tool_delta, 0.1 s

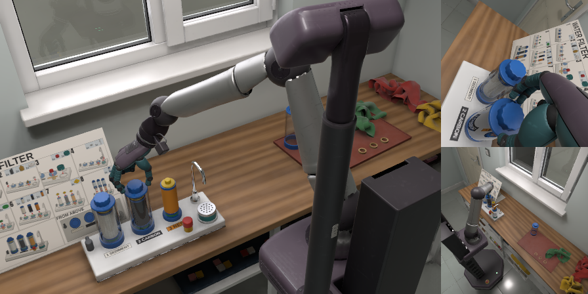R -269 864 970, 2 100 1, -97 2 -25, 56, tips 15 11 124, 24 82 125, 6 82 126, -10 40 66, -21 39 59. Base. Camera 1868, -2 61 79, 100 4 0

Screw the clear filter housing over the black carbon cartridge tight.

R499500497498500432499t500500500i500500500m500500500r500500500l499500500 B500500500
